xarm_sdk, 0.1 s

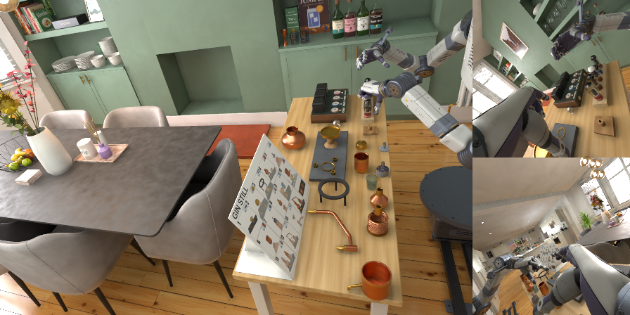R 478 -27 276, -29 93 -23, 86 36 37, 96, tips 15 -12 123, 21 106 124, 4 106 125, -13 107 122, -28 104 102. L 508 192 205, 30 -28 -91, -54 74 -40, 72, tips 15 12 123, 15 -106 124, 6 -44 75, -10 -40 66, -21 -39 60. Base. Camera 533 1461 899, 37 -73 -58, -93 -30 -21
right.set_servo_cartesian([478.3, -26.8, 276.0, 121.6, -64.5, 168.2])
right.set_gripper_position(850)
right.move_thumb(14.9, -12.0, 123.1)
right.move_index(21.1, 105.6, 124.2)
right.move_middle(3.9, 106.3, 125.3)
right.move_ring(-12.6, 106.7, 121.6)
right.move_little(-28.1, 104.3, 102.2)
left.set_servo_cartesian([507.7, 192.1, 205.2, -156.3, 4.0, -142.3])
left.set_gripper_position(637)
left.move_thumb(15.1, 12.3, 123.0)
left.move_index(15.3, -105.5, 123.8)
left.move_middle(6.0, -43.8, 74.6)
left.move_ring(-9.7, -40.3, 66.3)
left.move_little(-21.5, -39.2, 59.8)
base.move(0.0, 0.0, 0.0)

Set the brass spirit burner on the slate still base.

right.set_servo_cartesian([478.3, -26.9, 276.1, 121.6, -64.5, 168.2])
left.set_servo_cartesian([515.2, 205.7, 188.3, -162.8, 11.2, -147.4])
left.set_gripper_position(636)
left.move_thumb(15.1, 12.0, 123.1)
left.move_index(15.4, -105.7, 124.1)
left.move_middle(5.9, -43.5, 74.8)
left.move_ring(-9.8, -40.6, 66.4)
left.move_little(-21.0, -39.3, 60.3)
